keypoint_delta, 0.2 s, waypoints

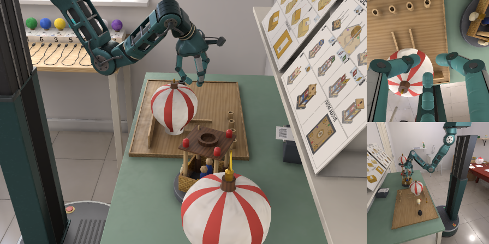R 46 584 1146, 16 99 -3, -66 8 -75, 29, tips 0 -23 153, 20 12 152, -19 11 153. Base. Camera 838, 0 54 84, 100 -1 0

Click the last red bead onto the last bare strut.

R472502550511497511522499492t500500500i500500500m500501500 B500500500
